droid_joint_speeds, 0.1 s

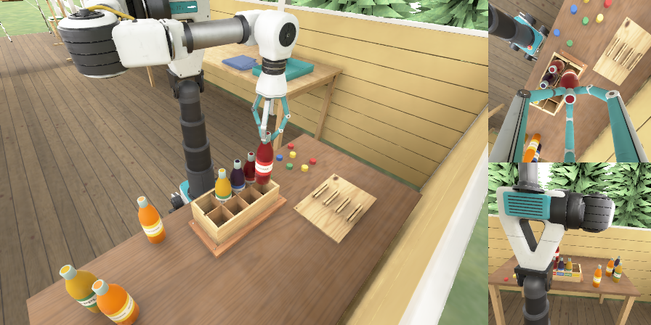R joints 89 21 -89 110 89 -91 81, 502 42 321, 0 0 -100, 99 13 0, 18, tips 0 -15 198, 13 8 199, -14 8 199. Torso joints 486. Base. Camera 937 -350 721, -62 44 -66, 57 82 2

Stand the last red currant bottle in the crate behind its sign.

[-0.07, 0.00, -0.10, -0.01, -0.10, 0.10, 0.00, 0.98, 0.000, 0.000, 0.000, 0.000, 0.000, 0.000, 0.000, 0.000, 0.000, -0.002, 0.000, 0.000, 0.00]
